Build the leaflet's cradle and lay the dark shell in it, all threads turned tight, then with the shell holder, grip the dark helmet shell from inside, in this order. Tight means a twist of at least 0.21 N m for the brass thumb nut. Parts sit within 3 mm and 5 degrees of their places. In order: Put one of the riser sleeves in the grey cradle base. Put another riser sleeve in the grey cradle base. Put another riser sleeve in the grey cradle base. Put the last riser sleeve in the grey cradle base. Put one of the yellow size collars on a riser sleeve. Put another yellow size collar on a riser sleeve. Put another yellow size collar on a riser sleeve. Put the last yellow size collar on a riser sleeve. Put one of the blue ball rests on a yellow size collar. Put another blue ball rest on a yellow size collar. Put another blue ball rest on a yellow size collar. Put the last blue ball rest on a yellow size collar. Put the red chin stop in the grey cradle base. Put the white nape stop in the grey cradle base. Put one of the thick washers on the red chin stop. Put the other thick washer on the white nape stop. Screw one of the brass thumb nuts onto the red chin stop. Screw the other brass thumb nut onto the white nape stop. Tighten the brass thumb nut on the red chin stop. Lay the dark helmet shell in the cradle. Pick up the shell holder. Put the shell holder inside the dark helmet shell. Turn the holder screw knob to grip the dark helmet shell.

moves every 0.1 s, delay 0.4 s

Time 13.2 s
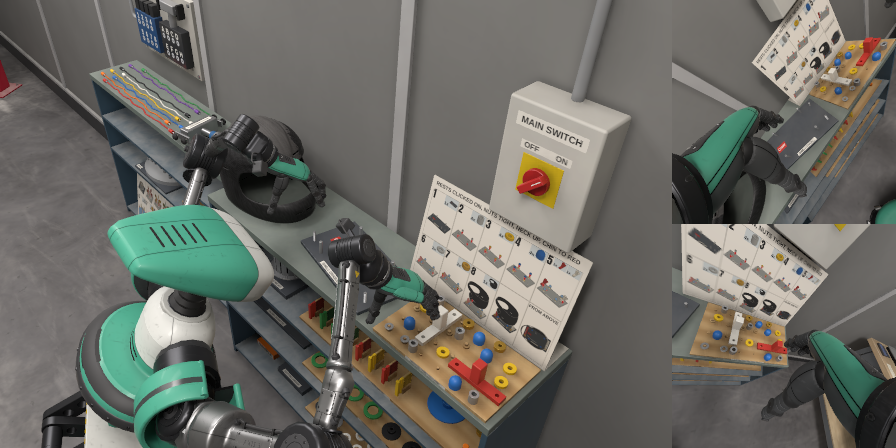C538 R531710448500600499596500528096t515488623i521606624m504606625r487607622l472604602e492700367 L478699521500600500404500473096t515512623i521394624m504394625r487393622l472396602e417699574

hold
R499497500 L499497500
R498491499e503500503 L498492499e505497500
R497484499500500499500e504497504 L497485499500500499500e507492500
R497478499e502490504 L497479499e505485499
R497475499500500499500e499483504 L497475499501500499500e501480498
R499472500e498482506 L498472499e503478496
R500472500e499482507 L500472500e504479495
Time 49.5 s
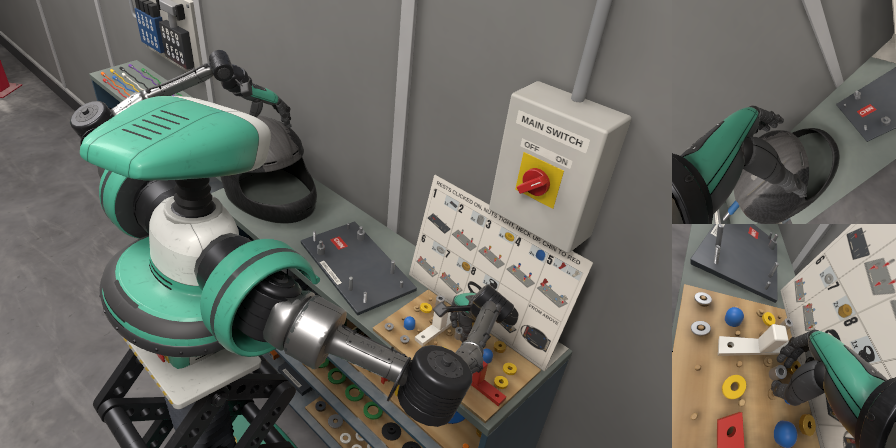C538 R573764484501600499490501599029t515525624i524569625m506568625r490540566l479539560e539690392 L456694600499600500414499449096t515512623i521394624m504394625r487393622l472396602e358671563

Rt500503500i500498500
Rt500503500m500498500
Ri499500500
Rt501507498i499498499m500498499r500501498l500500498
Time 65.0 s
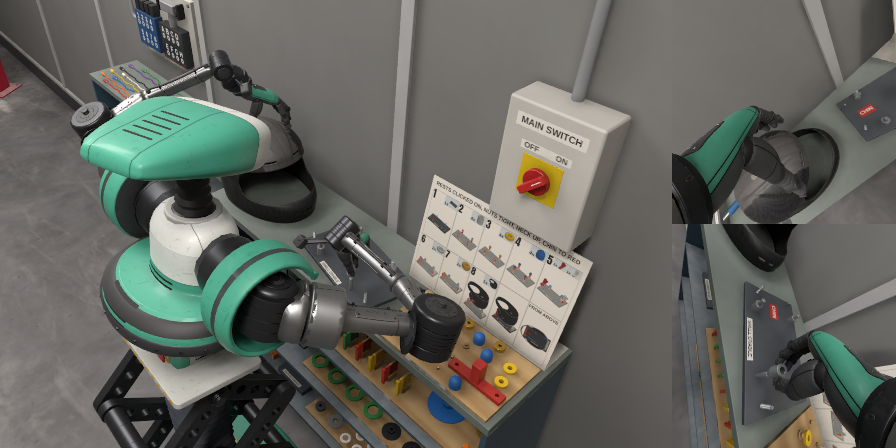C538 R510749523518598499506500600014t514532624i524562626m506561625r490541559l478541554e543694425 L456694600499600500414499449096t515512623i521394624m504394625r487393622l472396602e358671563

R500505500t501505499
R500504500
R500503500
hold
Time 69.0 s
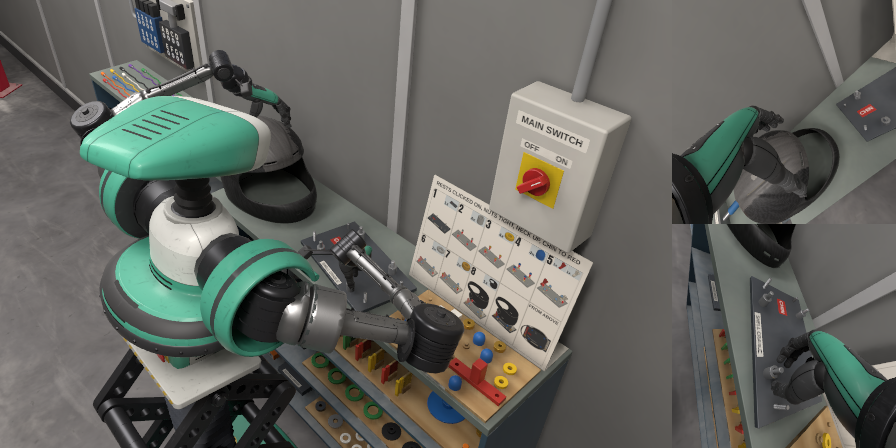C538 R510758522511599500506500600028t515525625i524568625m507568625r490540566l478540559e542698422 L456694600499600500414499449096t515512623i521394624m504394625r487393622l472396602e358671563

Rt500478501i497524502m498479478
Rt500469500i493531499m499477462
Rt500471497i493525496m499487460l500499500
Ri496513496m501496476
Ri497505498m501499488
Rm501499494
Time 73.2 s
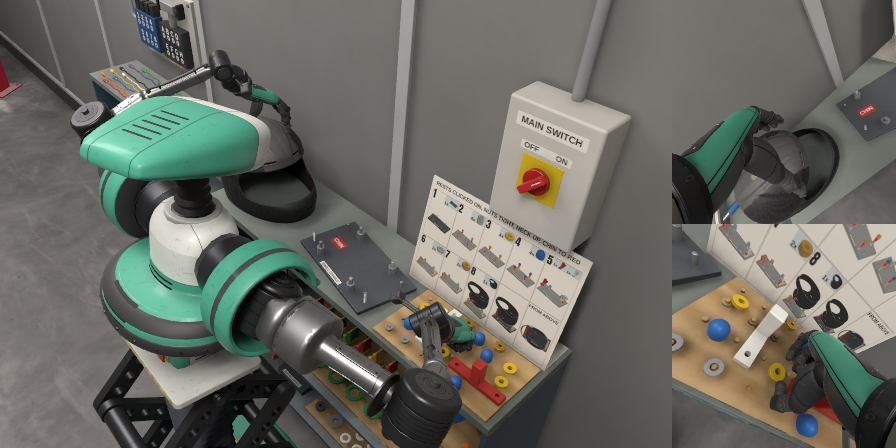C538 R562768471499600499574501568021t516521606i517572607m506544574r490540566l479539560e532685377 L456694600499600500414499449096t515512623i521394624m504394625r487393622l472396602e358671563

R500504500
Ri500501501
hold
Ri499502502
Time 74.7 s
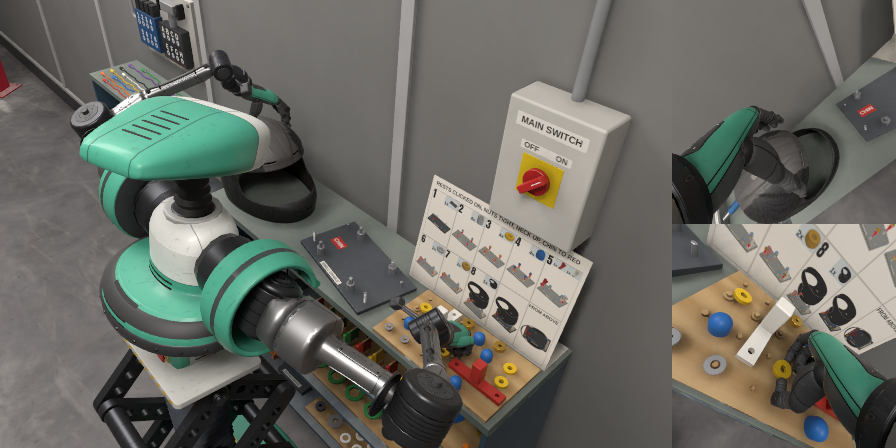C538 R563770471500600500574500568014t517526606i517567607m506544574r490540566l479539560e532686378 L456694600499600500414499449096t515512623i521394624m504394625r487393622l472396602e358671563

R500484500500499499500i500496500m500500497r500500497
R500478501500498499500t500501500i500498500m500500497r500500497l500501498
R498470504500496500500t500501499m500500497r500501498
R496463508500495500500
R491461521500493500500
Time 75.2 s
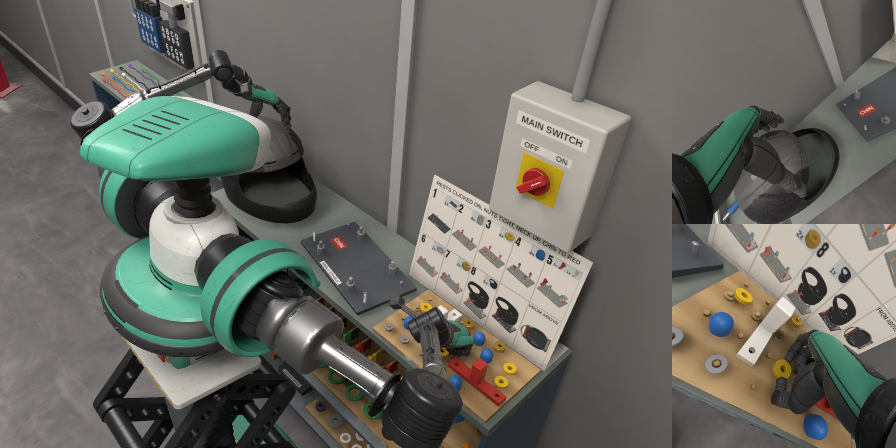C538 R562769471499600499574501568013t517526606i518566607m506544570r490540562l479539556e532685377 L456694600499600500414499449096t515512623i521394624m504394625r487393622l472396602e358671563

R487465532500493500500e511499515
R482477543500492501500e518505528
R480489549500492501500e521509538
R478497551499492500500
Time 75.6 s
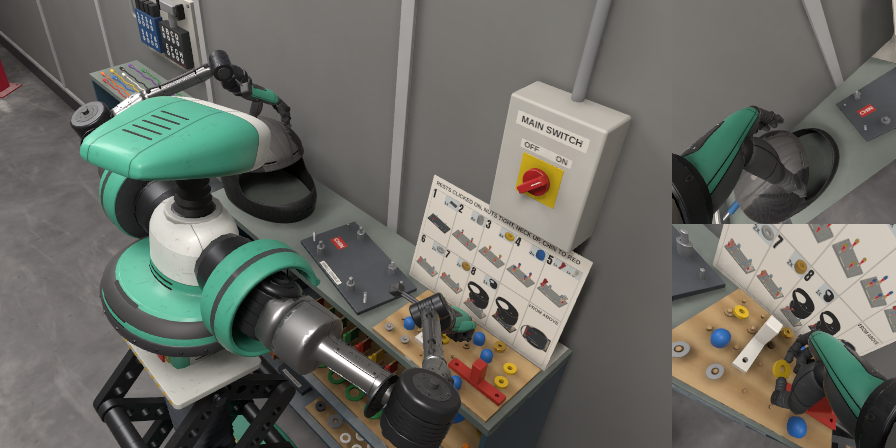C538 R561756473500600500569500572013t518526606i518566608m506544567r490541560l479540554e531682376 L456694600499600500414499449096t515512623i521394624m504394625r487393622l472396602e358671563

R478499551500492500500
R478500551500492500500
R478500551500492500500
R478499551501492499500
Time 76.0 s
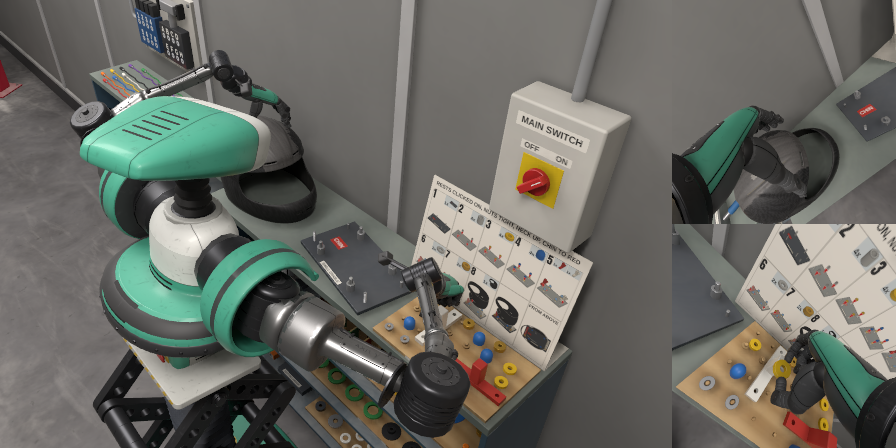C538 R554748491500600499561501579013t518526606i518566608m506544567r490541560l479540554e539685390 L456694600499600500414499449096t515512623i521394624m504394625r487393622l472396602e358671563

R478499551501492499500t499501500i500497499m500500501e504507548
R479499551501493500500t499503499i500496498e501505549
R479499551501493500500i501495498m500500499r500501499e498504549
R478501550500492500500t500504499m500501498l500501499e494505549
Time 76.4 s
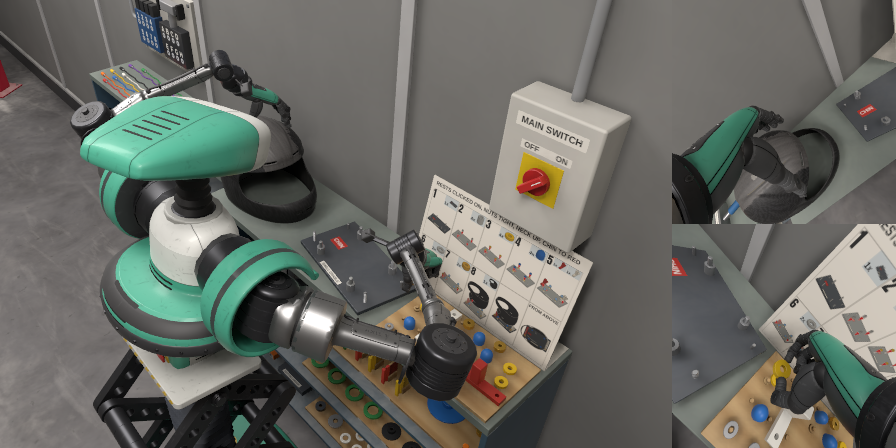C538 R545748513500600498551501586013t518526606i518566608m506544567r490541560l479540554e544691410 L456694600499600500414499449096t515512623i521394624m504394625r487393622l472396602e358671563

R478500550500492500500r500501498e491503549
R479499551501492500500m500501498l500501498e487502548
R479500551501492499500e483502547
R478500551501492499500e479501548
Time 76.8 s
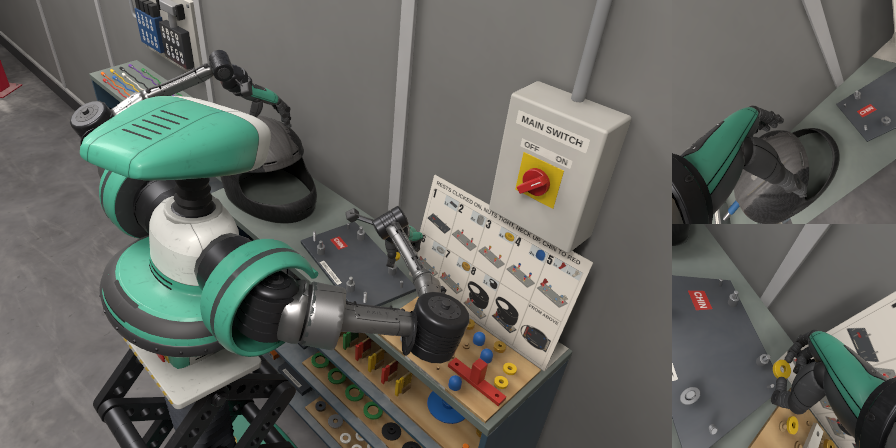C538 R536747534500600499541501591013t517527606i518566607m506544567r490541560l479540554e543692431 L456694600499600500414499449096t515512623i521394624m504394625r487393622l472396602e358671563

R479503549501492500500e476501545
R482509544501493500500e475503540
R486515536501494500500e475505533
R491520523501496499500
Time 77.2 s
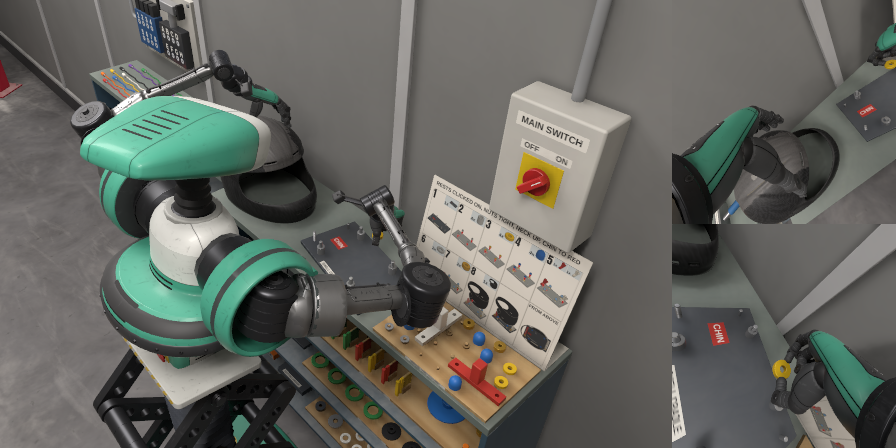C538 R525748558500600498529502596013t517527607i518566607m506545565r490542558l478541552e536693452 L456694600499600500414499449096t515512623i521394624m504394625r487393622l472396602e358671563

R496519512502497499500
R499513503
R501505500501499500500t500503498i500496499
Rt500502499i500497500m500499501l500499501
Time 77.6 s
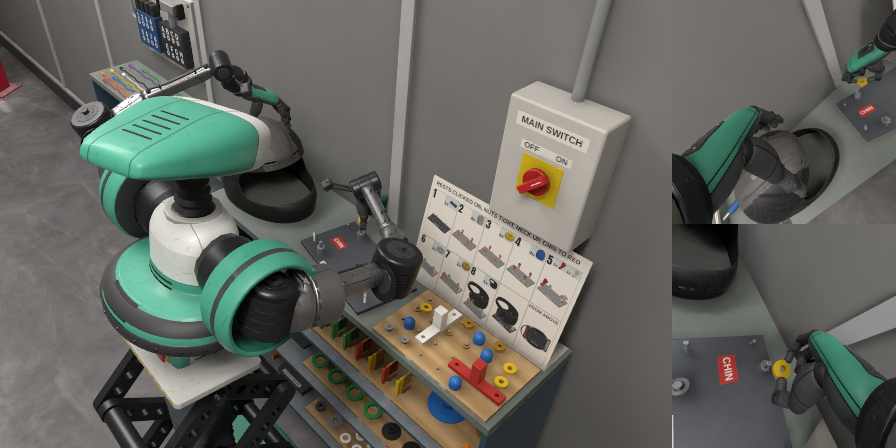C538 R519752572500600498520502598013t517527607i518566607m506545565r490542558l478541552e526694466 L456694600499600500414499449096t515512623i521394624m504394625r487393622l472396602e358671563

Ri500497499m500499502r500500501
Rr500500502l501499502
Rm500500502
hold
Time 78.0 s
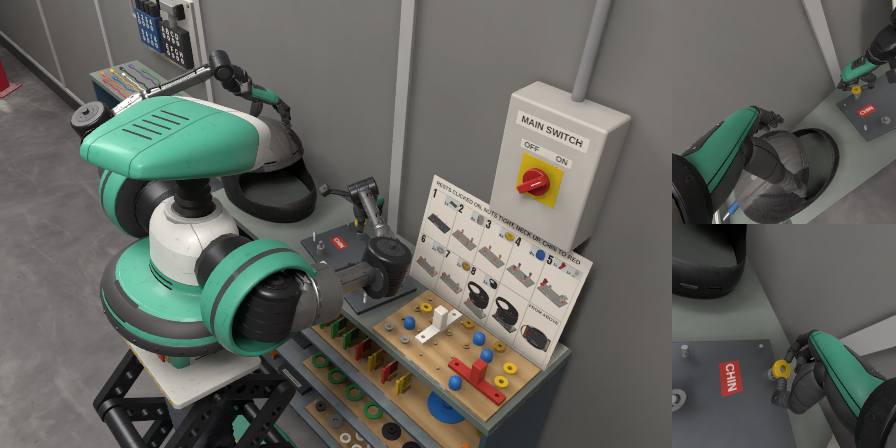C538 R519756574501600499518500598013t517527607i517566608m506545565r490542558l478541552e524696467 L456694600499600500414499449096t515512623i521394624m504394625r487393622l472396602e358671563

hold
hold
R501504500
R502507500
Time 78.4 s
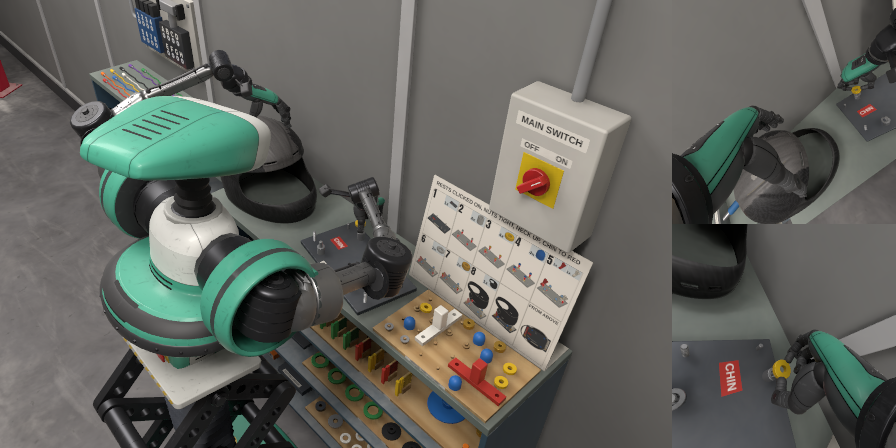C538 R519757574501600500518500598013t517527607i517566608m506544567r490542560l479540554e524696467 L456694600499600500414499449096t515512623i521394624m504394625r487393622l472396602e358671563

R502508500
R501506501
R500505500
R500505500
hold
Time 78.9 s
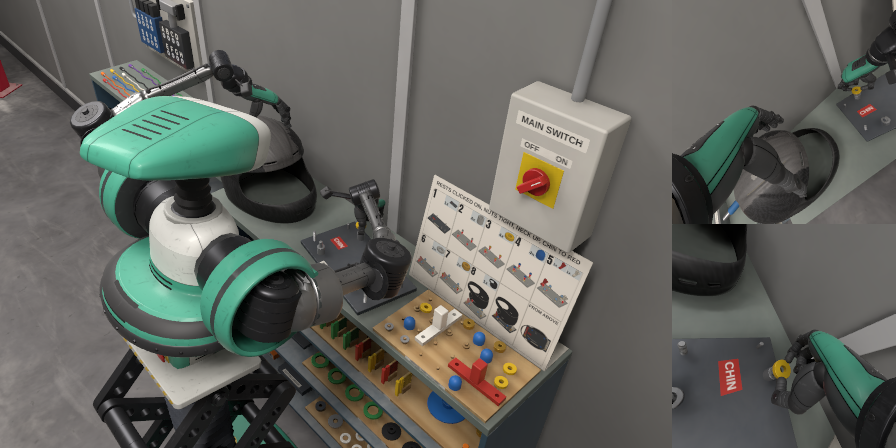C538 R519759574501600499518500598013t517527607i517566608m506544567r490542560l479540554e524697467 L456694600499600500414499449096t515512623i521394624m504394625r487393622l472396602e358671563

hold
hold
R500502500
R500505500
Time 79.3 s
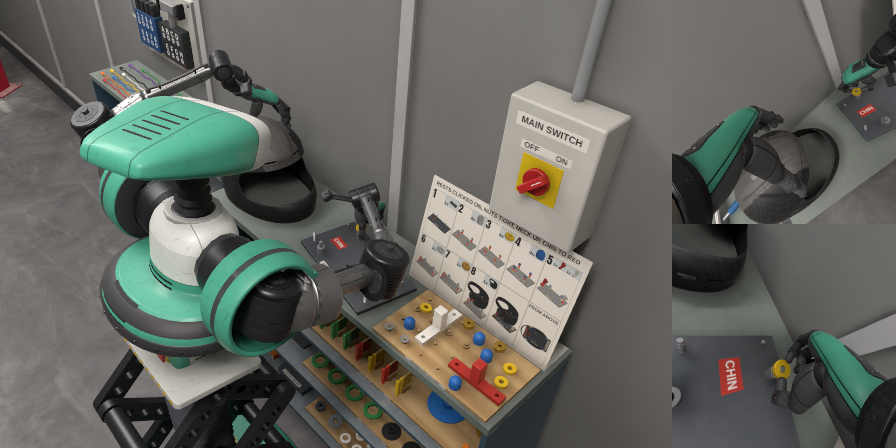C538 R519761574501600500518500598013t517527607i517566608m506544567r490542560l479540554e523698467 L456694600499600500414499449096t515512623i521394624m504394625r487393622l472396602e358671563

R500507500
R500507500
hold
hold
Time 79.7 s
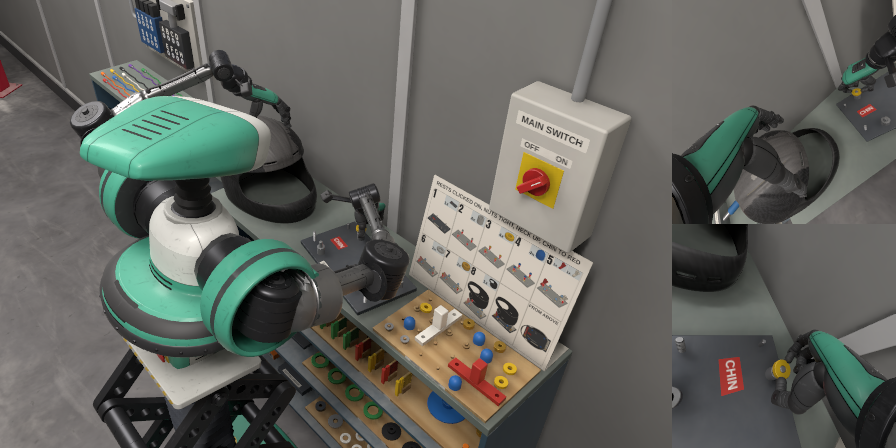C538 R519762574501600500518500598013t517527607i517566608m506544567r490542560l479540554e523699467 L456694600499600500414499449096t515512623i521394624m504394625r487393622l472396602e358671563

hold
R500501500t500501500i500498500
Rt500500501i500499500
Rt500499500i500501500
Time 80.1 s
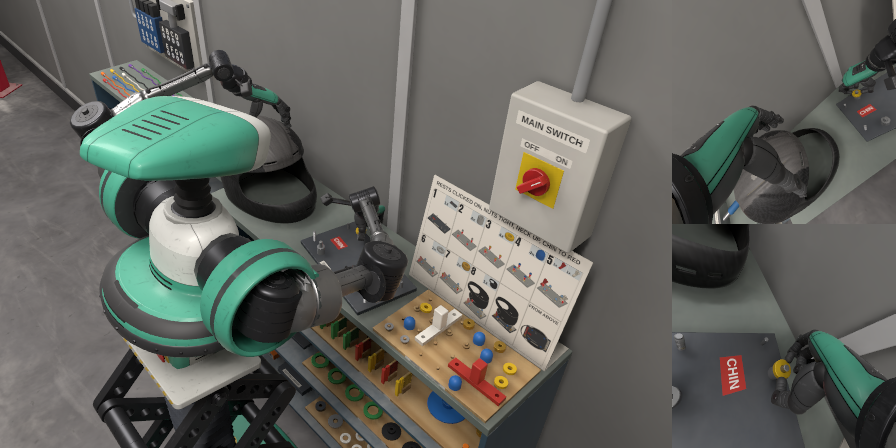C538 R519763574501600500518500598014t517526607i517566608m506544567r490542560l479540554e522699467 L456694600499600500414499449096t515512623i521394624m504394625r487393622l472396602e358671563

Rt500498500i500502500
Rt500497500i500503500
Rt500497500i500503500
Rt499496500i499504500m500500503r500500502l500500502
Rm500500505
Rm500500505
Ri500501500r500500502l500500502
R500492499500501500500m500500502
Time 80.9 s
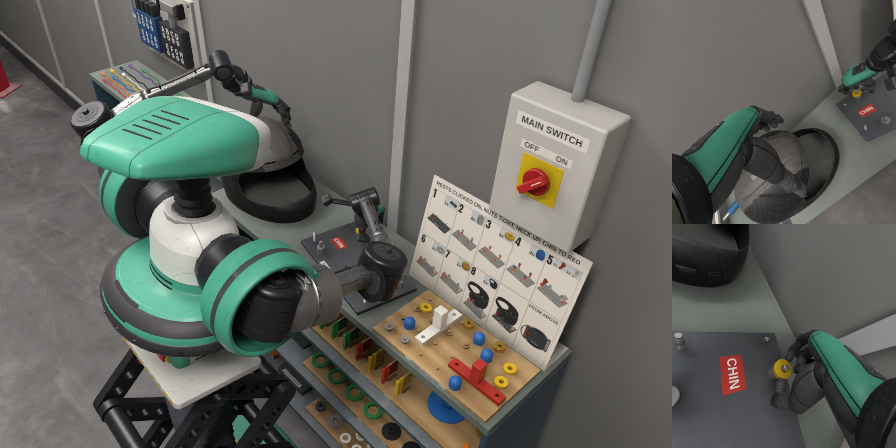C538 R519764574501600500518500598019t517523607i517570608m506544568r490542560l479540554e522700467 L456694600499600500414499449096t515512623i521394624m504394625r487393622l472396602e358671563

R501480498500503500500t501501500r499500502l500500502
R505470491500505500500
R510467478500508500500r500499501e523485480
R516471466500511500500r500499501l500499501e528486469
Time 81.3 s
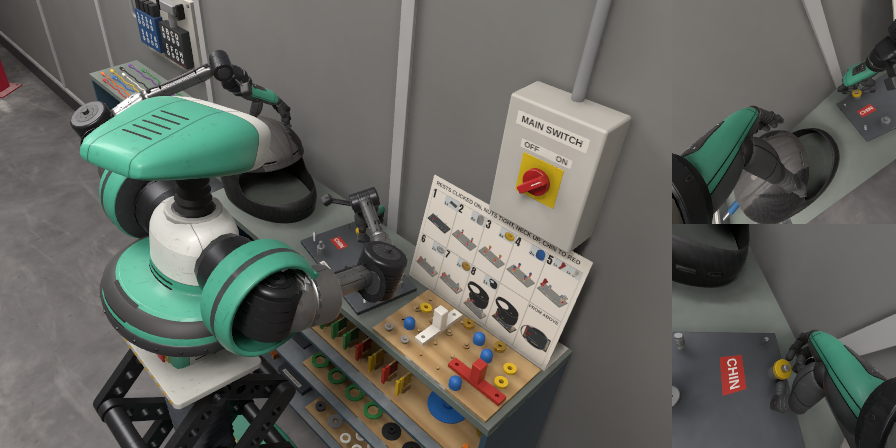C538 R519764574501600499518500598022t516521607i517572608m506544573r490542563l479540557e523699467 L456694600499600500414499449096t515512623i521394624m504394625r487393622l472396602e358671563

R521482456499512500500e528492461
R524493451499512501500r500499501e525498457
R525498449499512501500e522499455
R525500450499512501500e517499455
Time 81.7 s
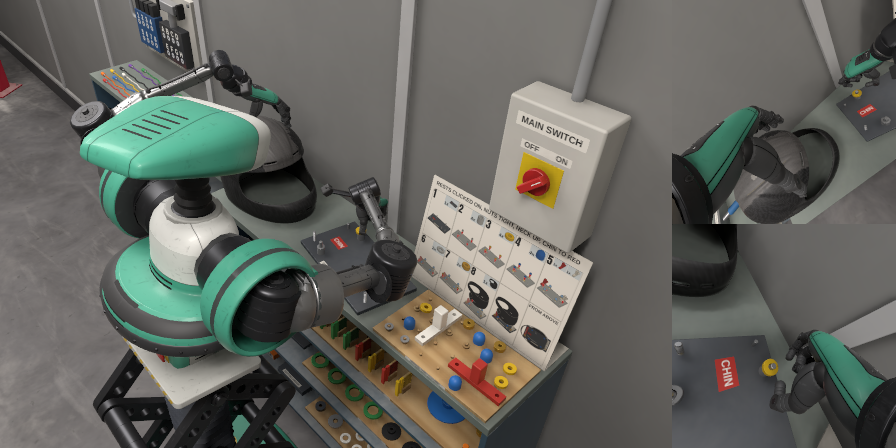C538 R522752568501600500527500596021t517521607i517572608m506544574r490541564l478540558e531694459 L456694600499600500414499449096t515512623i521394624m504394625r487393622l472396602e358671563

R525501450499512500500r500500501e514499455
R527500450499512500500e511497455
R528501450499512501500e508497455
R529500452499512501500e505494456
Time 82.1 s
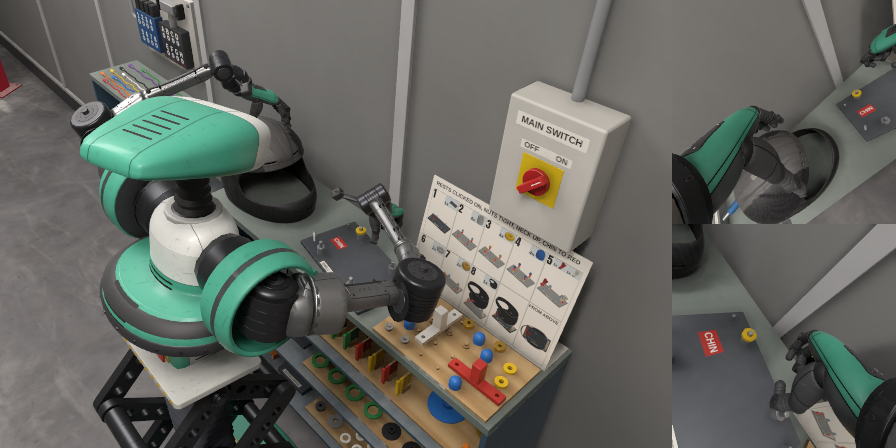C538 R532748549501600500543500590021t517522607i517572608m506544574r490540565l478539559e541693441 L456694600499600500414499449096t515512623i521394624m504394625r487393622l472396602e358671563

R529501452499512500500
R530501452499512500500
R531500453499512501500
R532500454500512500500
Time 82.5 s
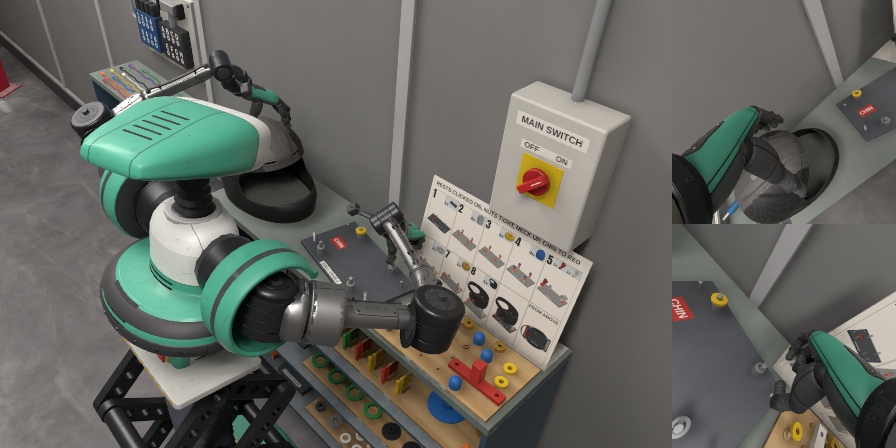C538 R543749528500600500558500581021t517522607i517572608m506544574r490540566l478539559e544692422 L456694600499600500414499449096t515512623i521394624m504394625r487393622l472396602e358671563

R533500455500512500500
R534500456499512500500e493489467
R535499457499512500500e492488470
R535500458500512500500e491490473
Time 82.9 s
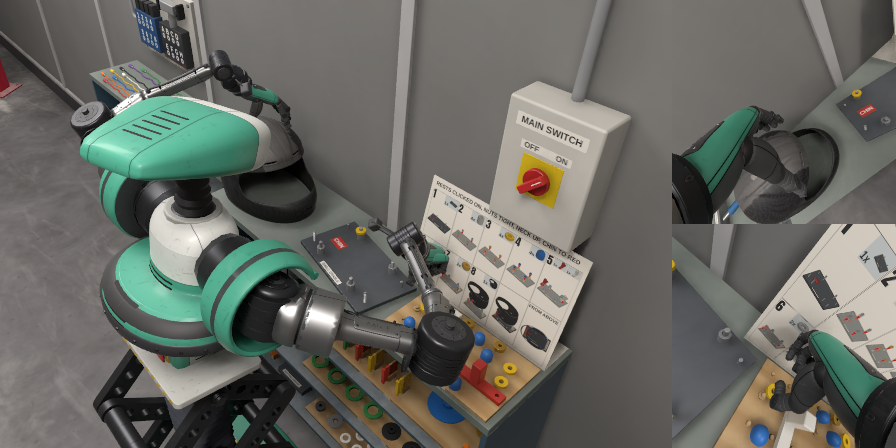C538 R557749506500600500573500568021t517522607i517572608m506544574r490540566l478539559e543690404 L456694600499600500414499449096t515512623i521394624m504394625r487393622l472396602e358671563

R536500458500512500500
R537500458500512500500
R537500458499512500500
R537504460499512500500
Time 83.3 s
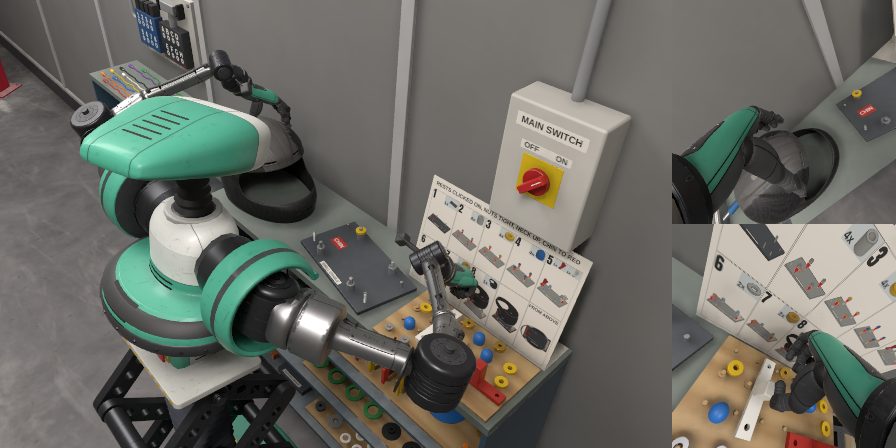C538 R570749491500600499582501557021t517522607i517572608m506544574r490540566l478539559e540685391 L456694600499600500414499449096t515512623i521394624m504394625r487393622l472396602e358671563

R537511462500512500500
R531520468500511500500
R522529476500510500500
R513533486500509500500
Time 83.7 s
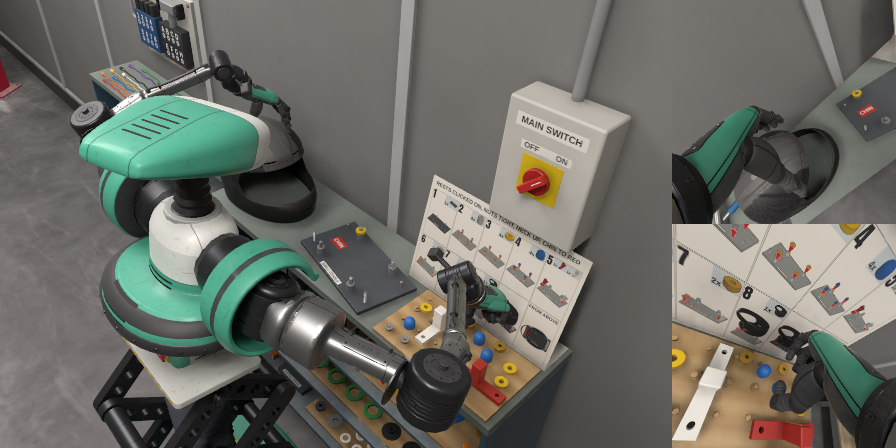C538 R585749473499600499591501541021t517522607i517572608m506544574r490540566l478539559e536683383 L456694600499600500414499449096t515512623i521394624m504394625r487393622l472396602e358671563

R506529494500507500500
R502520498500504499500
R500509500500502499500
hold
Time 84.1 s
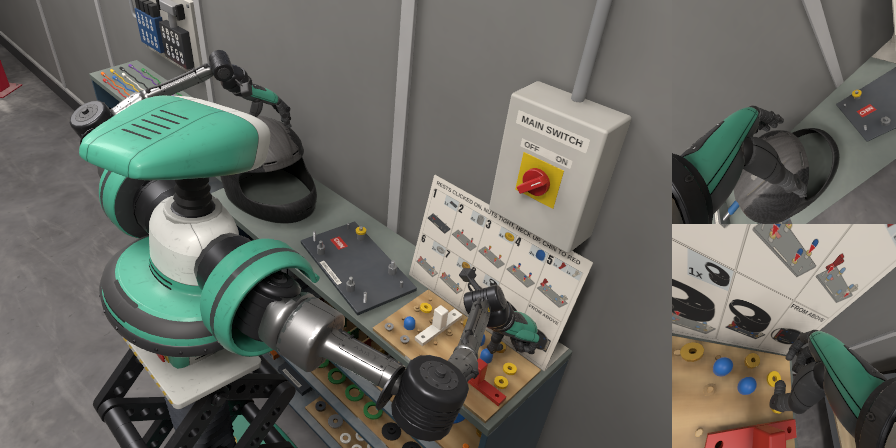C538 R597759461498600499596502527021t517522607i517572608m506544574r490540566l478539559e535685383 L456694600499600500414499449096t515512623i521394624m504394625r487393622l472396602e358671563

hold
hold
hold
hold
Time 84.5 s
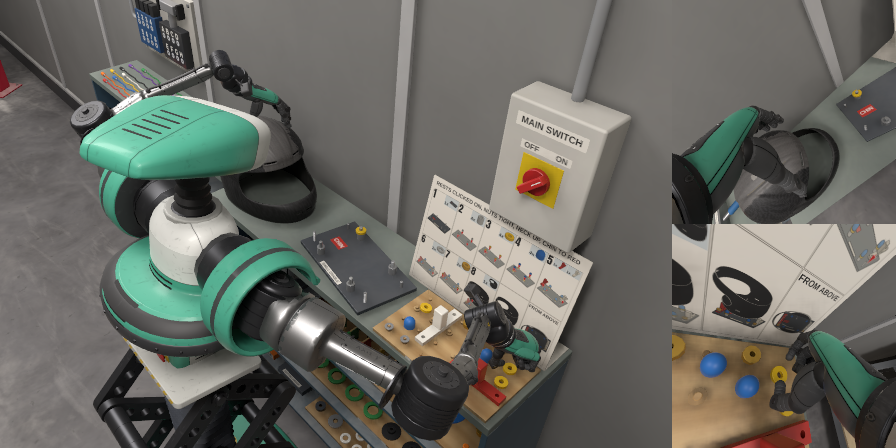C538 R598766460499600499598501521021t517522607i517572608m506544574r490540566l478539559e536687384 L456694600499600500414499449096t515512623i521394624m504394625r487393622l472396602e358671563

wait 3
R500502496
R499506493
R499510494e501497500
R500513497499499500500e502500503
R501511500
R499509500500500500500
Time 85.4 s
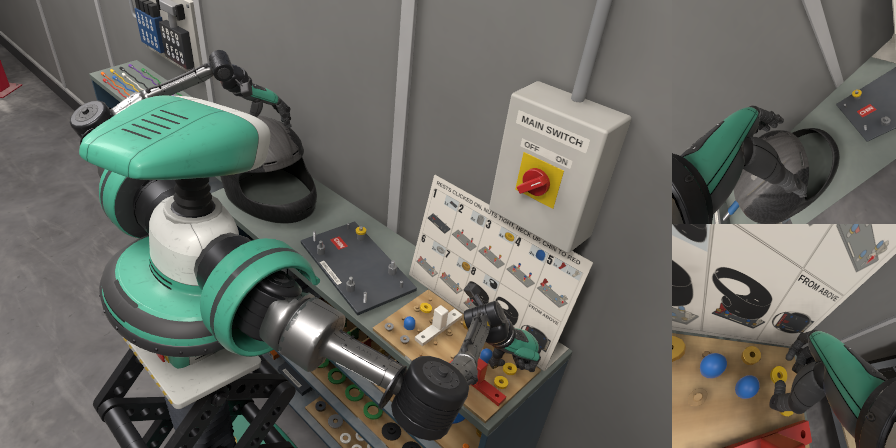C538 R598766460499600499598501521021t517522607i517572608m506544574r490540566l478539559e536687384 L456694600499600500414499449096t515512623i521394624m504394625r487393622l472396602e358671563

Rt500500499
R499504500
hold
Ri500501501
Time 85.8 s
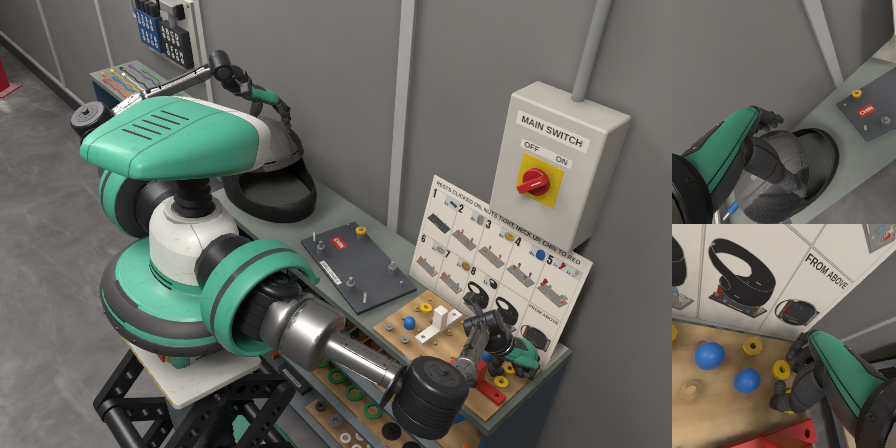C538 R598770459499600499598501522021t517522607i517572607m506544574r490540566l478539559e536688385 L456694600499600500414499449096t515512623i521394624m504394625r487393622l472396602e358671563

Rt500502500i500498501
Rt500505500i500496501
hold
Ri500496501
Ri500496501
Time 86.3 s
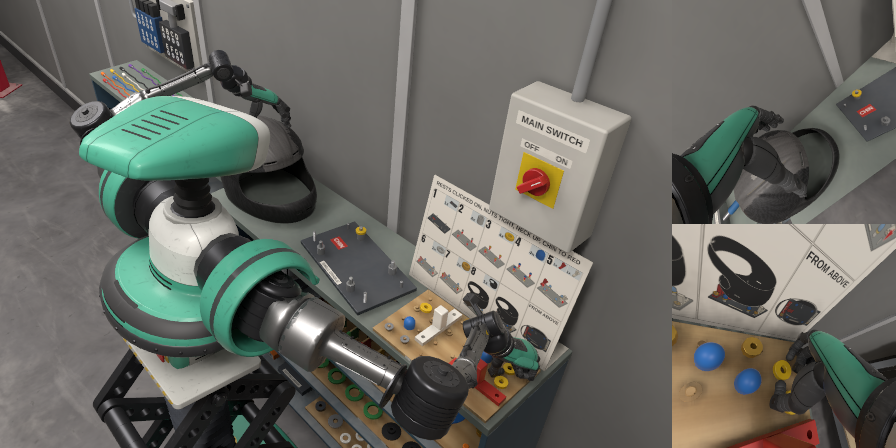C538 R598771459500600499598500522021t517522606i517572607m506544574r490540566l478539559e536688385 L456694600499600500414499449096t515512623i521394624m504394625r487393622l472396602e358671563

Rt500502501i500496501
Rt500498500i500500501l501500500
Rt500501499i500499499m500500498r500500498l501500499
R499503499i500498499m500500497r500500497l501500497
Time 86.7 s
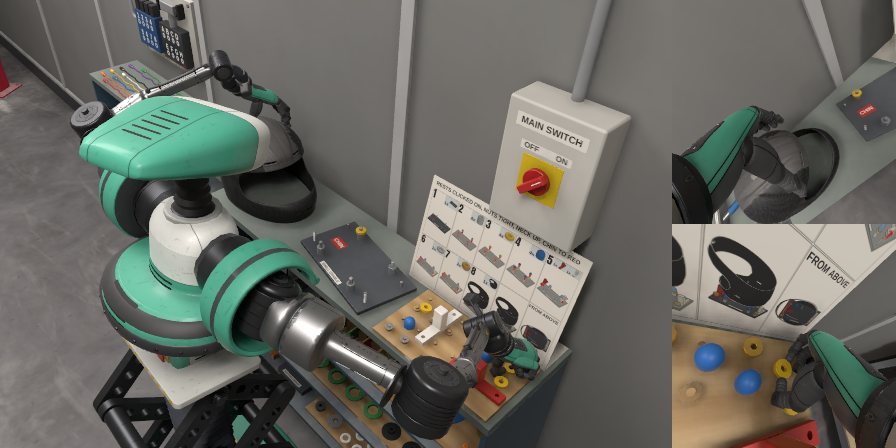C538 R598771459500600499598500522014t517526606i517567607m506544574r490540566l478539559e536688385 L456694600499600500414499449096t515512623i521394624m504394625r487393622l472396602e358671563

R499498499t501504499i501497499m500500497
R499492499t501503500m500500497r500500497l501500497
R499484500500498500500i500497500m500500497r500500497
R498477502500496500500i500496500m500500497l500500498
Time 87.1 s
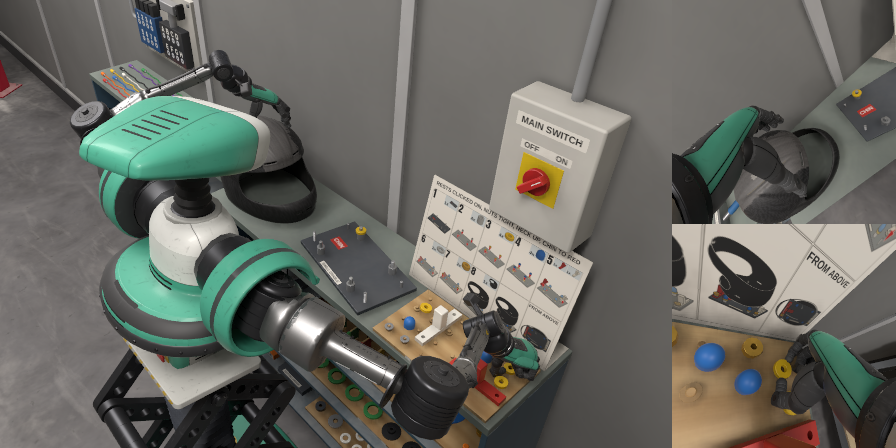C538 R598771459500600499598501522014t517526605i517566606m506544572r490540565l479539558e536688385 L456694600499600500414499449096t515512623i521394624m504394625r487393622l472396602e358671563

R494468506500494500500t500503499m500500497r500500497l500500498
R487462512500493500500t500504499m500500497l500501498
R477466521500491500500i501496499m500500497r500501498
R468475531500490500500
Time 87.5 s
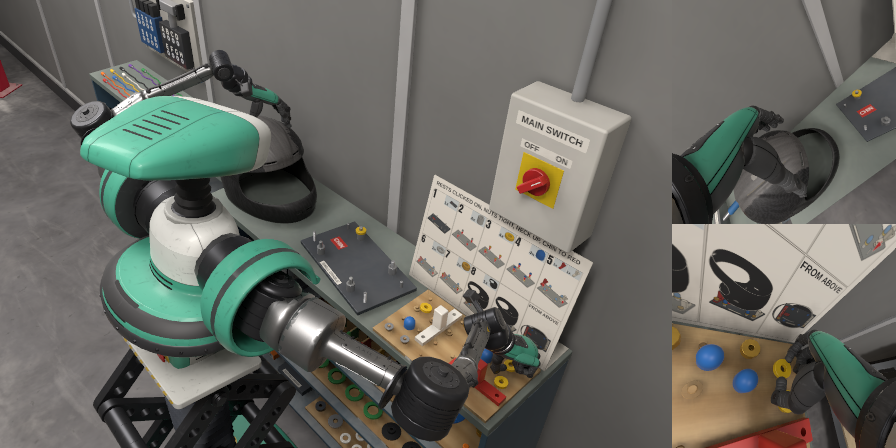C538 R598765459499600499597501524013t517527606i517566607m506544568r490540561l479539555e535686383 L456694600499600500414499449096t515512623i521394624m504394625r487393622l472396602e358671563

R461486537500490500500r500501499l500501499
R459494539500490500500
R458500539499489501500e509505518
R458500539500489501500r500501499e510505521
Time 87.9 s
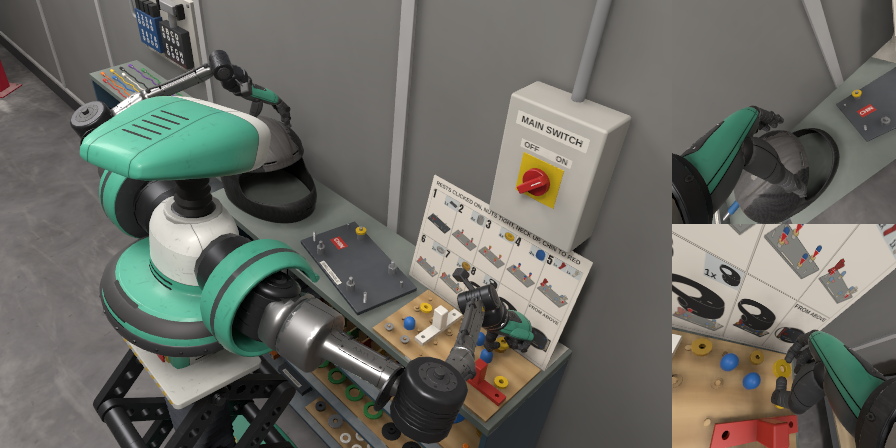C538 R589752467500600499593500536012t517527606i518566608m506544565r490541559l479540553e535683381 L456694600499600500414499449096t515512623i521394624m504394625r487393622l472396602e358671563

R458500539500489500500
R458501539500490500500
R458500540500490500500
R458499540500489500500
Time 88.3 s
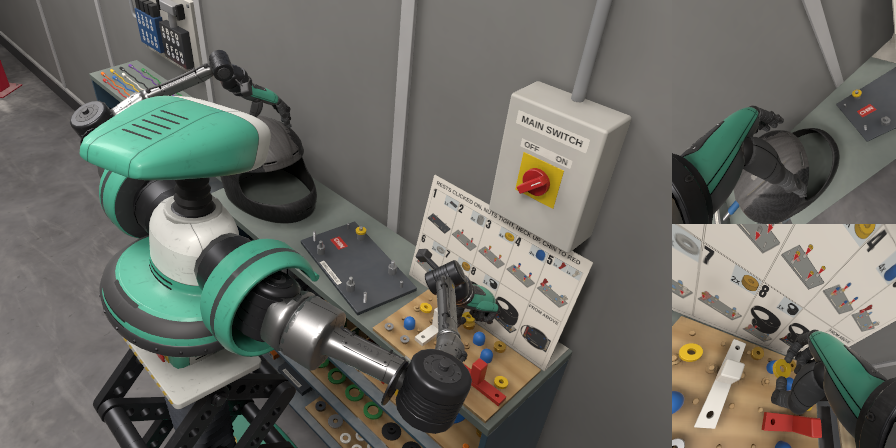C538 R572750483500600499587501550012t517527607i518566608m506544565r490541558l478541552e538685388 L456694600499600500414499449096t515512623i521394624m504394625r487393622l472396602e358671563

R458499539500489501500e507508534
R458500539500490501500e506508536
R458500539501490500500e504508539
R458501539500489500500
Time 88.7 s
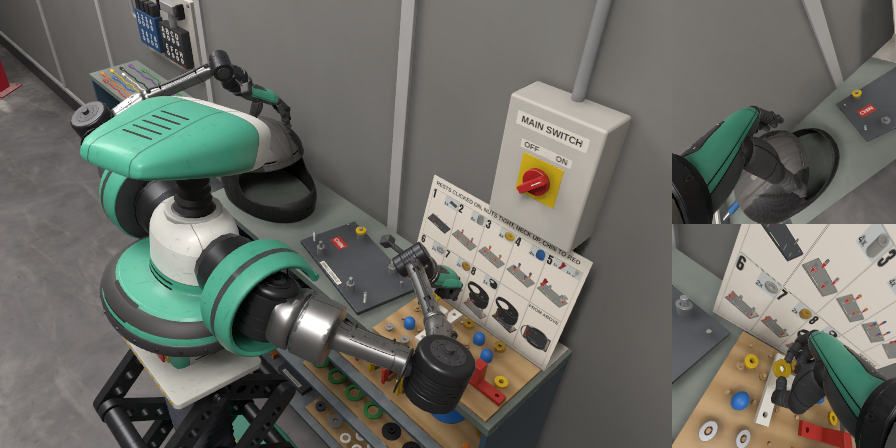C538 R554750499500600499578501562012t517527607i518566608m506544565r490542558l478541552e542690400 L456694600499600500414499449096t515512623i521394624m504394625r487393622l472396602e358671563

R459499539500489500500
R458499539500490500500
R458499539501490500500e495506544
R458499539501489500500e492504544
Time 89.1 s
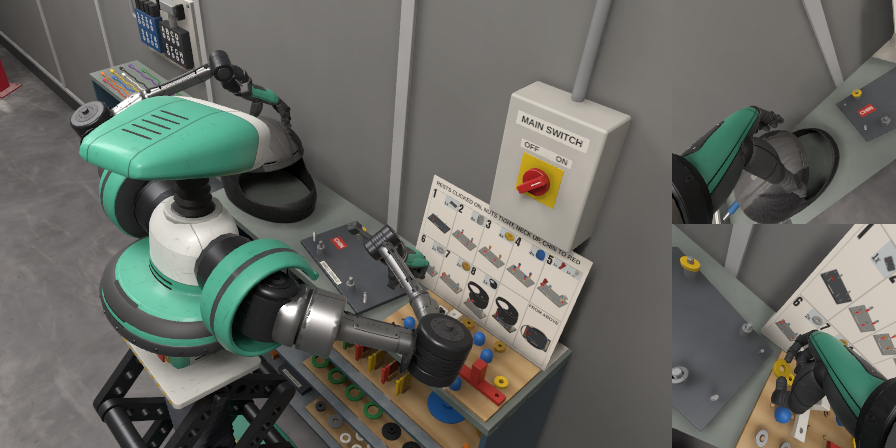C538 R536751516500600499568501573012t517527607i518566608m506544565r490542558l478541552e544693416 L456694600499600500414499449096t515512623i521394624m504394625r487393622l472396602e358671563

R458500539501489500500e489504544
R458500539500490500500e485504544
R458500538500490500500e482504543
R458500538501490500500e480503541
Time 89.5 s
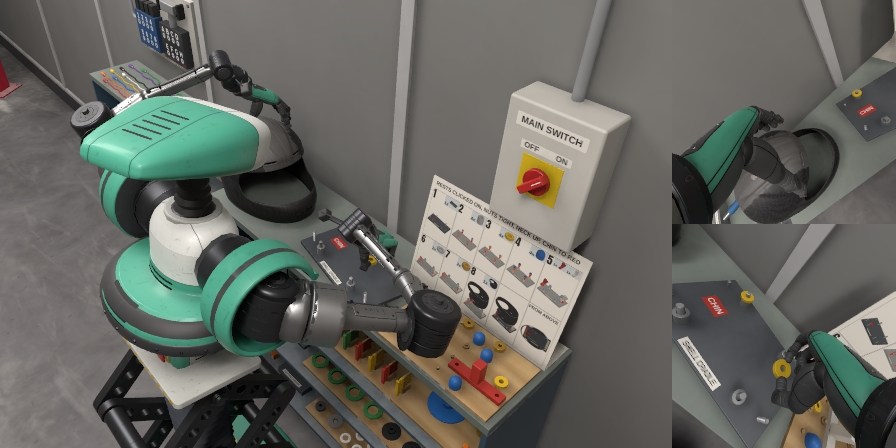C538 R519750532501600499556501583012t517527607i518566608m506544565r490542558l478541552e541696434 L456694600499600500414499449096t515512623i521394624m504394625r487393622l472396602e358671563

R461504535501490500500
R467508530501491500500
R477512521501493500500
R487515512501495500500
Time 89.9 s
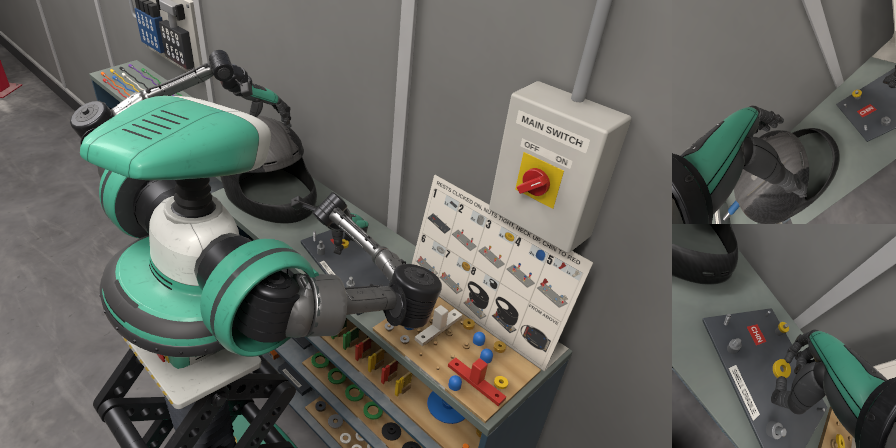C538 R502751548501600498543501590012t517527607i518566608m506544565r490542558l478541552e534698452 L456694600499600500414499449096t515512623i521394624m504394625r487393622l472396602e358671563

R495511505
hold
hold
hold
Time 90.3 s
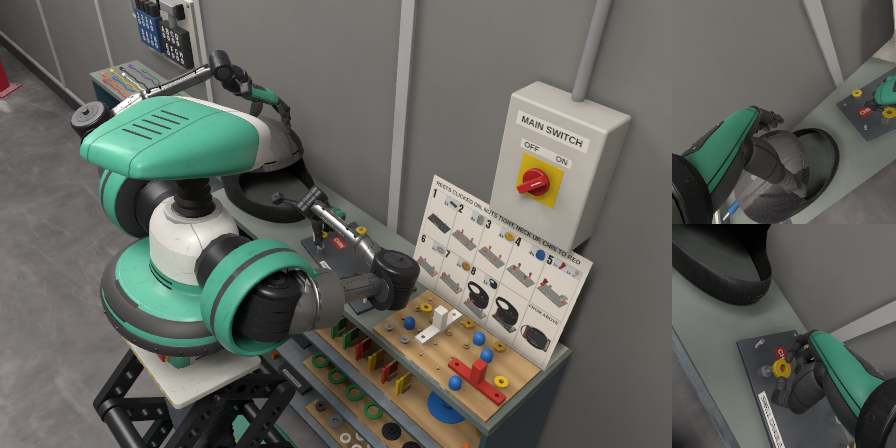C538 R491755558501600499533501594012t517527607i518566608m506544565r490542558l478541552e527700461 L456694600499600500414499449096t515512623i521394624m504394625r487393622l472396602e358671563

hold
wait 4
R501504500
R502508500
R502508500
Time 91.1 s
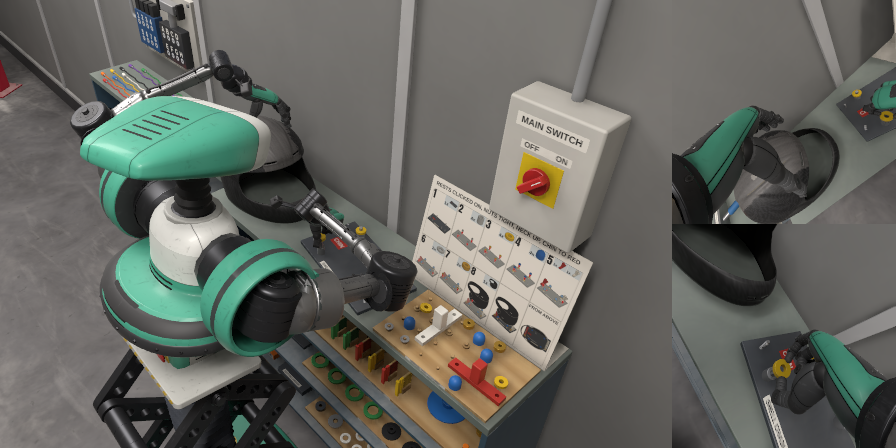C538 R491756558501600500533500594012t517527607i518566608m506544565r490542558l478541552e527701462 L456694600499600500414499449096t515512623i521394624m504394625r487393622l472396602e358671563

R501506500
R500505500t500503499i500495498
R500505500
R500504500
hold
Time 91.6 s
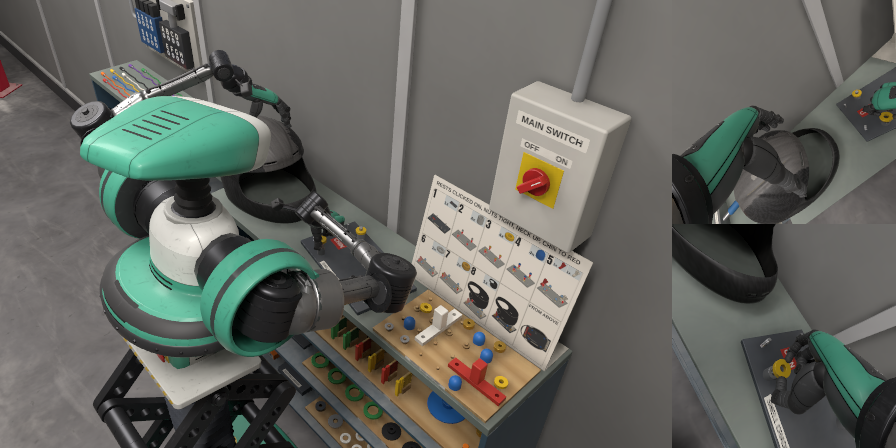C538 R491759558501600499533500594012t517527607i518566608m506544565r490542558l478541552e526702461 L456694600499600500414499449096t515512623i521394624m504394625r487393622l472396602e358671563

hold
R500502500
R500505500
R500507500
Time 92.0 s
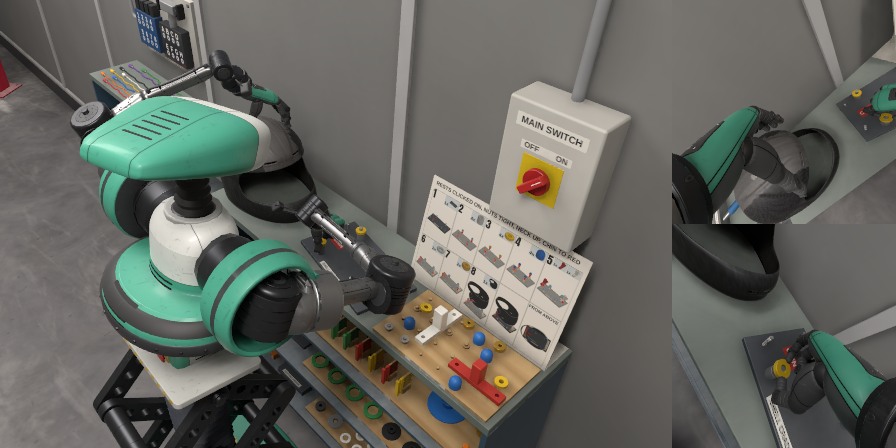C538 R491761558501600500533500594012t517527607i517565608m506544565r490542558l478541552e526703461 L456694600499600500414499449096t515512623i521394624m504394625r487393622l472396602e358671563

R500507500e499499501
hold
hold
hold
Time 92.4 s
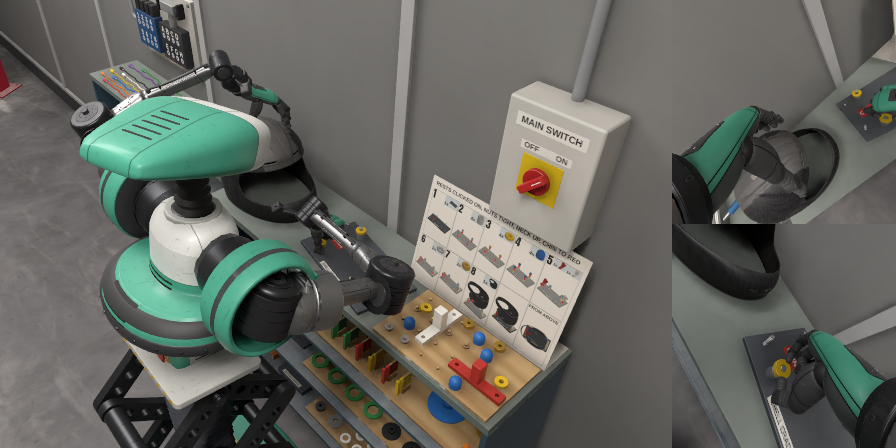C538 R491762558501600500533500594012t517527607i517565608m506544565r490542558l478541552e525704461 L456694600499600500414499449096t515512623i521394624m504394625r487393622l472396602e358671563

hold
R501501500499500500500t500502499i500498499
Rt500500501i500499500
Rt500499500i500501500
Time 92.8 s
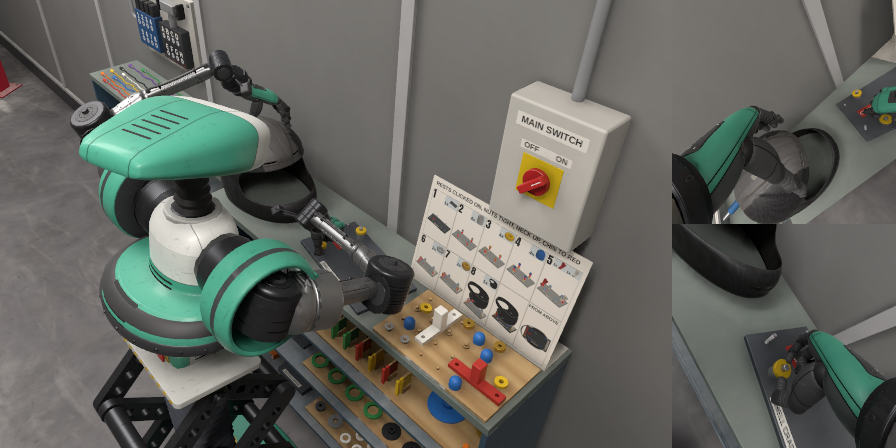C538 R491763558501600500533500594012t517527607i517565607m506544565r490542558l478541552e525703461 L456694600499600500414499449096t515512623i521394624m504394625r487393622l472396602e358671563

Rt500498500i500502500
Rt500497500i500502500
Rt499497500i499503500
Rt499495500i499505500m500499504r500500502l500499502
Rt499497499m500500506r500500504l500499504
